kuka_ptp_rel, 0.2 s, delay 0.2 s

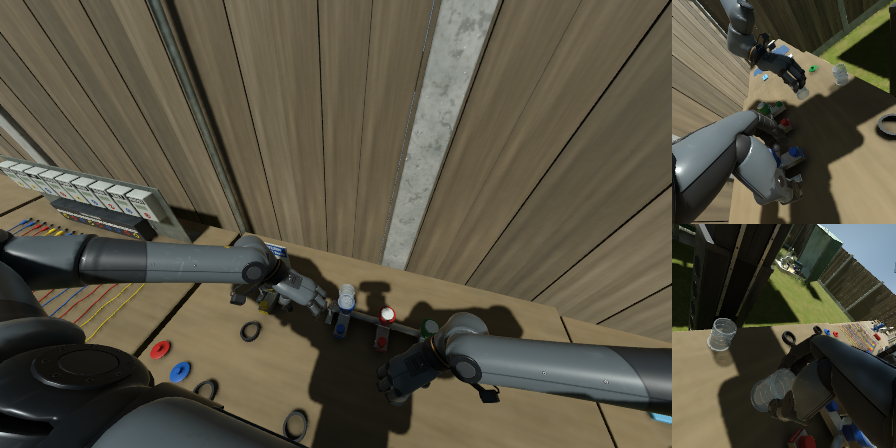R joints 65 66 -104 132 91 -35 -60, 290 -89 135, 1 0 -100, -55 84 -1, 40, tips 16 19 123, 26 75 124, 6 76 124, -15 71 121. L joints 30 90 -60 136 96 -36 -44, 371 189 197, 0 -1 -100, -10 100 -1, 57, tips 16 -10 124, 27 -83 125, 6 -83 125, -16 -84 121. Torso joints 836. Base. Camera 129 24 776, 70 21 -68, 29 -96 0

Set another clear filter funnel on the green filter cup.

R: PTP_REL {A1 0.19, A2 3.28, A3 4.06, A4 -3.24, A5 6.35, A6 -0.98, A7 -0.59}
R: GRIP(24.7)
L: PTP_REL {A1 -4.91, A2 5.21, A3 -1.51, A4 0.56, A5 6.20, A6 5.85, A7 -9.76}
L: GRIP(57.3)
